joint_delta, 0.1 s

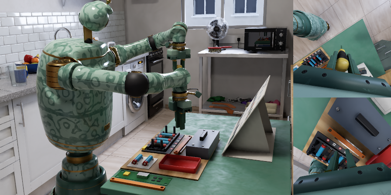R joints 96 10 -94 85 -125 101 -2, 497 3 95, 0 1 -100, 71 -70 -1, 22. L joints 117 62 -87 113 -127 136 131, 430 310 274, -3 5 -100, 78 63 1, 29. Torso joints 276. Base. Camera 768 -1375 568, -28 93 -24, 96 28 -3

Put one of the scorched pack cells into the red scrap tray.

R474491525549455538740500 L501500500500500501500490 B500500500
